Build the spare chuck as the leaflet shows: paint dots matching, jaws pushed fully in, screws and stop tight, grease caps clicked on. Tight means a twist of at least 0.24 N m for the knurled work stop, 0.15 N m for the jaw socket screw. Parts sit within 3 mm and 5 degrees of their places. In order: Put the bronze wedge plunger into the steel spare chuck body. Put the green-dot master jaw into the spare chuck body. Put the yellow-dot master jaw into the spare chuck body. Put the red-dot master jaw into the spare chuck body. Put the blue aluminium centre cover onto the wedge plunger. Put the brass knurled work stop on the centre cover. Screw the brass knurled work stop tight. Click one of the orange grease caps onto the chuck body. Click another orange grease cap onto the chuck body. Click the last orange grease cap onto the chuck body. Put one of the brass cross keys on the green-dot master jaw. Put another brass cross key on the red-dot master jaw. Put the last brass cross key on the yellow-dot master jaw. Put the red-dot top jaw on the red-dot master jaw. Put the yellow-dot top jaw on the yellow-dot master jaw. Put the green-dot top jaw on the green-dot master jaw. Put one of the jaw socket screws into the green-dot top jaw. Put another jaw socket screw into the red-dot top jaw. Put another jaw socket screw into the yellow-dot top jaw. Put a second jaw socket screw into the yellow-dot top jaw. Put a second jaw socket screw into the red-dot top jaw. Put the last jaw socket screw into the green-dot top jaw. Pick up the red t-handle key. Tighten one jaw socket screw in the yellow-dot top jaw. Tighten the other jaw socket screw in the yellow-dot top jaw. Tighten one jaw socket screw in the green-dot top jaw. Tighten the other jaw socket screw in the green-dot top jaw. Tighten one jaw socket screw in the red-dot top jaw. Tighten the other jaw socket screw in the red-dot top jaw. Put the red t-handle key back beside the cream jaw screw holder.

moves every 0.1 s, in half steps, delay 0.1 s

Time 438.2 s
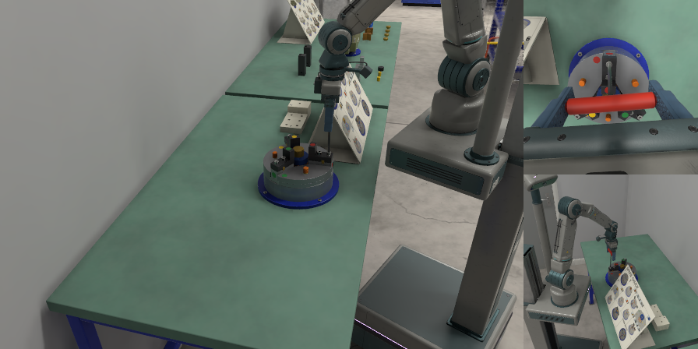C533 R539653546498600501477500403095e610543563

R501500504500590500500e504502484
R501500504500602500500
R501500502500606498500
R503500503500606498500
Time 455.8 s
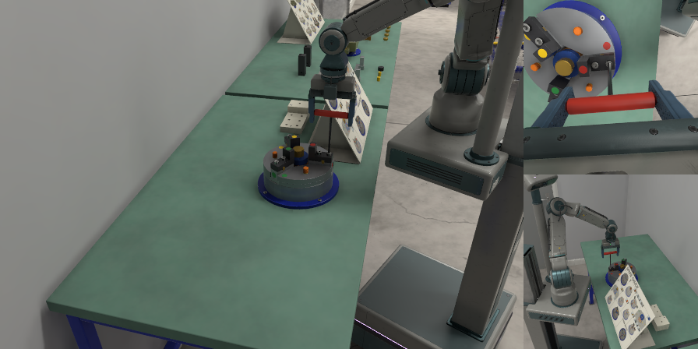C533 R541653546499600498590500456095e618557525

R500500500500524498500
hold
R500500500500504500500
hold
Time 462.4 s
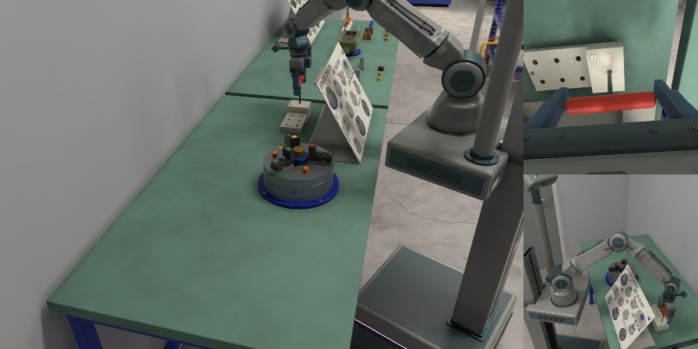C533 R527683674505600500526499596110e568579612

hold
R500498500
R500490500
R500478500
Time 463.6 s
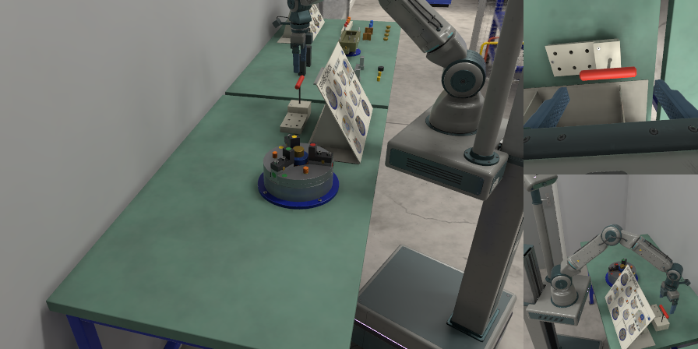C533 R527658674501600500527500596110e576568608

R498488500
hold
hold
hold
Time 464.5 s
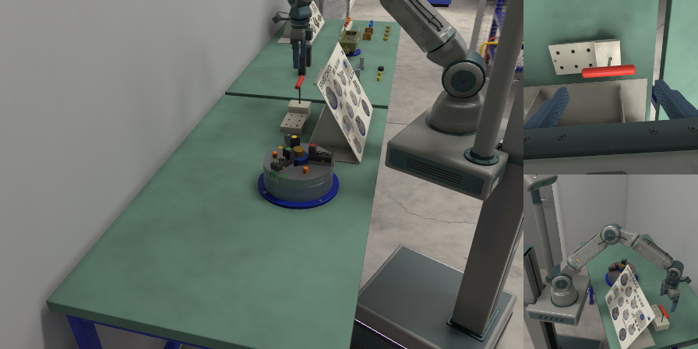C533 R527656674501600500527500596110e576568608

done
